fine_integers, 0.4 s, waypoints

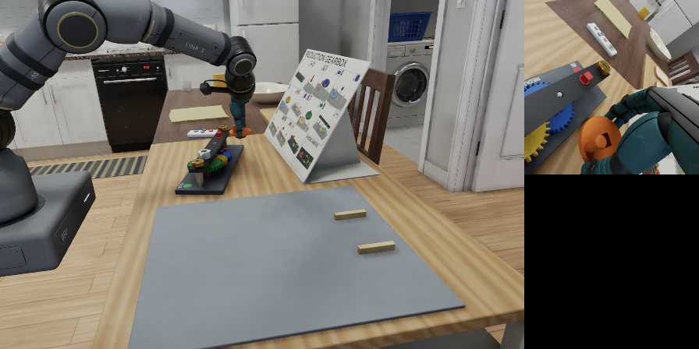R 536 231 102, 0 0 -100, 15 99 0, 49, tips 13 6 105, 20 67 105, 6 68 105. Base. Camera 448 -686 363, 14 91 -39, 98 -17 -4
53642,23124,10157,2329,31297,-31,4885,1262,604,10468,2001,6727,10538,551,6771,10519,0,0,0

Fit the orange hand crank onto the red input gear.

49081,31415,9918,-5209,30996,-44,3427,1338,2251,10346,1912,5886,10456,551,5949,10418,4,15,-1
